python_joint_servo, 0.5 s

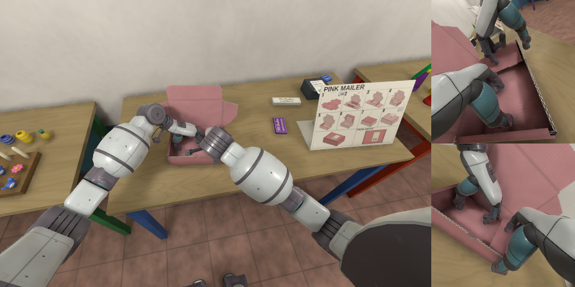R joints 23 23 -40 116 -5 -89 45, 560 -85 849, 2 -11 -99, 100 -8 3, 61, tips 21 3 153, 22 115 155, 8 55 93. L joints 40 23 -40 84 65 -72 -53, 636 30 802, 1 0 -100, -12 99 0, 74, tips 22 -11 153, 30 -110 155, 6 -102 154. Torso joints 562. Base. Head -9 54. Camera 104 -12 1533, 58 -9 -81, -16 -99 0
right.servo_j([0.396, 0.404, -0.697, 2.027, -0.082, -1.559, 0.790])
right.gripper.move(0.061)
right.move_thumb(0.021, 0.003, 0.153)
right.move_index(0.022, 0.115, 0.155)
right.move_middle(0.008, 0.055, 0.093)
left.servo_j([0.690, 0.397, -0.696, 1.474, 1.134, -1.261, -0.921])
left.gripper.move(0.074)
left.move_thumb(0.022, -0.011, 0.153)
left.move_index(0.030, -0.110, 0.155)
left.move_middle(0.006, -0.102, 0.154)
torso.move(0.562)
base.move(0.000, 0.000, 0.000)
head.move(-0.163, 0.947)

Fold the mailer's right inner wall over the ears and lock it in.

right.servo_j([0.508, 0.282, -0.712, 1.848, -0.080, -1.899, 0.766])
right.gripper.move(0.060)
right.move_index(0.022, 0.112, 0.155)
left.servo_j([0.686, 0.393, -0.702, 1.452, 1.126, -1.248, -0.938])
left.gripper.move(0.059)
left.move_thumb(0.022, -0.016, 0.153)
left.move_index(0.030, -0.105, 0.155)
left.move_middle(0.006, -0.102, 0.155)
torso.move(0.560)
